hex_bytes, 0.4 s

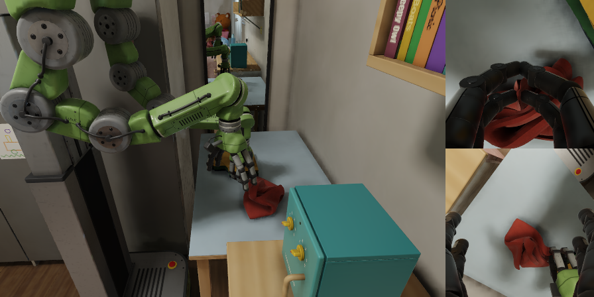R 13 444 654, 1 100 0, -72 0 70, 126, tips 18 -74 147, 18 74 147, -18 74 147, -18 -74 147. L 59 610 866, 1 100 -1, 68 0 73, 0, tips 19 4 147, 18 -5 147, -18 -8 144, -18 8 145. Base. Camera 1444, -1 48 88, 100 2 0

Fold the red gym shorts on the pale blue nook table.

8008008008008008000008008008008008008008008008008008008007F784063A7FF820A85FFF800800800800800800800800800800800800800800800
